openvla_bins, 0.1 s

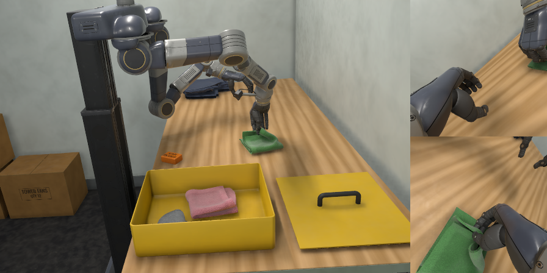R 220 -19 1572, 12 98 13, -16 -11 98, 2, tips 17 41 122, 21 59 125, 4 58 124, -13 54 122, -27 56 109. L 180 -192 1761, 40 87 27, -89 30 35, 40, tips 14 -19 124, 21 -75 125, 4 -74 125, -13 -75 122, -28 -77 109. Base. Camera 639, -8 -92 -38

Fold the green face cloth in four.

127 130 130 127 128 128 0 128 128 128 128 128 128 128 128 128 128 128 128 128 128 128 128 128 128 128 128 128 107 128 128 128 128 128 128 128 128 128 128 128 128 128 128 128 128 128 128
